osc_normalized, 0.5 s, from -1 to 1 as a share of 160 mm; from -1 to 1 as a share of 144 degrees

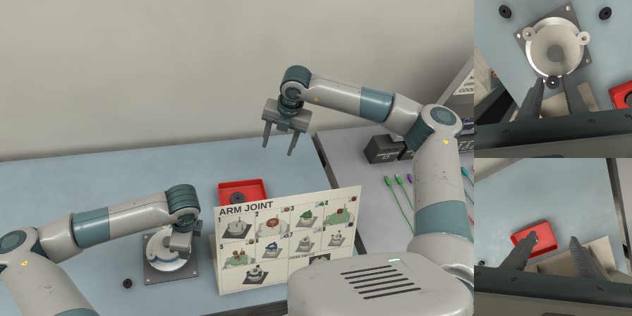R 646 -220 228, 0 0 -100, -59 -80 0, 68. L 446 114 111, 0 0 -100, 92 -39 0, 37. Base. Camera 59 170 1079, 54 -24 -80, -29 -95 9

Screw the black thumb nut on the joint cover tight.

[0.000, 0.000, 0.000, 0.000, 0.000, 0.000, -0.07, -0.002, -0.002, 0.001, 0.000, -0.001, -0.420, 1.00, 0.000, 0.000, 0.000]
